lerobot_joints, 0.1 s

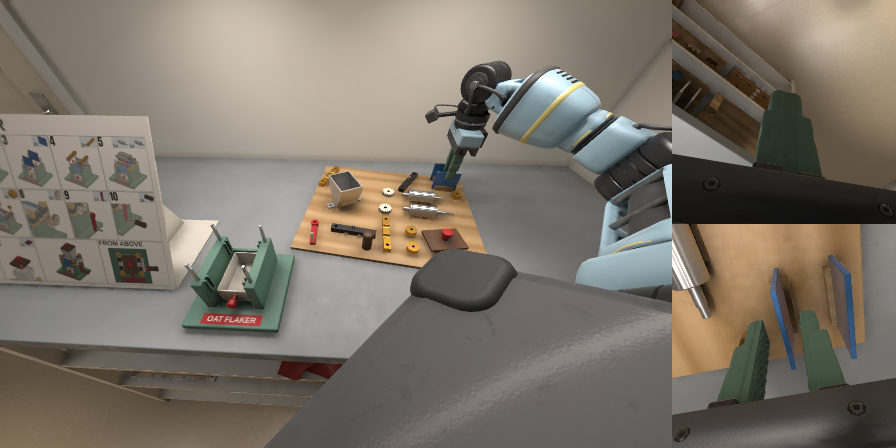R joints 147 93 -105 88 -91 102 -42, 385 -641 68, 0 0 -100, 60 -80 0, 24. L joints 164 69 -96 113 120 -115 35, 374 362 248, 0 0 -100, 26 97 0, 0. Torso joints 361. Base. Head -42 44. Camera 191 -55 386, 54 -48 -69, -67 -75 0
{"right_j1.pos": 147.2, "right_j2.pos": 92.6, "right_j3.pos": -104.6, "right_j4.pos": 87.7, "right_j5.pos": -91.5, "right_j6.pos": 102.1, "right_j7.pos": -41.9, "right_grip.pos": 22, "left_j1.pos": 164.4, "left_j2.pos": 69.3, "left_j3.pos": -96.4, "left_j4.pos": 113.0, "left_j5.pos": 119.9, "left_j6.pos": -115.2, "left_j7.pos": 34.7, "left_grip.pos": 0, "t1.pos": 361.5, "forward.pos": 0.0, "left.pos": 0.0, "turn_left.pos": 0.0, "pan.pos": -41.8, "tilt.pos": 44.0}

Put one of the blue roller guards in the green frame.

{"right_j1.pos": 146.3, "right_j2.pos": 93.0, "right_j3.pos": -105.0, "right_j4.pos": 88.0, "right_j5.pos": -91.4, "right_j6.pos": 100.8, "right_j7.pos": -41.9, "right_grip.pos": 22, "left_j1.pos": 164.4, "left_j2.pos": 69.3, "left_j3.pos": -96.4, "left_j4.pos": 113.0, "left_j5.pos": 119.9, "left_j6.pos": -115.2, "left_j7.pos": 34.7, "left_grip.pos": 0, "t1.pos": 361.5, "forward.pos": 0.1, "left.pos": 0.3, "turn_left.pos": 0.0, "pan.pos": -41.8, "tilt.pos": 43.9}
